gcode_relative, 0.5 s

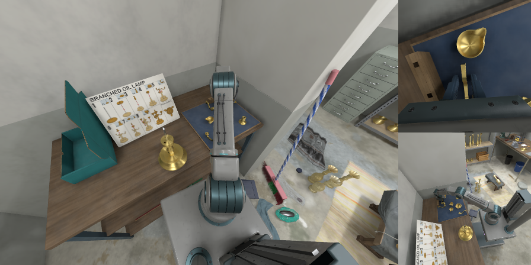R 636 -374 31, -1 -16 -99, -99 12 -1, 26. Base. Head -25 52. Camera -8 118 678, 56 -26 -79, -42 -91 0

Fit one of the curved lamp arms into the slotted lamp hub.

G91 G1 X0.1 Y0.0 Z-1.1 A0.0 B0.0 C0.0 S0.0
